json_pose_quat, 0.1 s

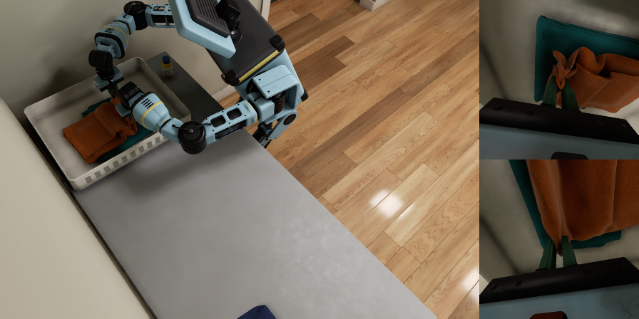R 562 -223 100, -5 -1 -100, 98 20 -5, 12. L 535 -81 98, 1 -31 -95, 98 21 -5, 11. Base. Camera 679 988 1367, -30 -44 -84, -88 48 6
{"right": {"position": [0.562, -0.223, 0.100], "rotation": [0.016, -0.630, -0.776, 0.020], "gripper": 0.012}, "left": {"position": [0.535, -0.081, 0.098], "rotation": [0.104, 0.617, 0.771, -0.119], "gripper": 0.011}, "base": [0.000, 0.000, 0.000]}

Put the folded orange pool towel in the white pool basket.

{"right": {"position": [0.541, -0.227, 0.085], "rotation": [0.049, -0.629, -0.774, 0.059], "gripper": 0.007}, "left": {"position": [0.514, -0.084, 0.083], "rotation": [0.074, 0.610, 0.774, -0.155], "gripper": 0.005}}
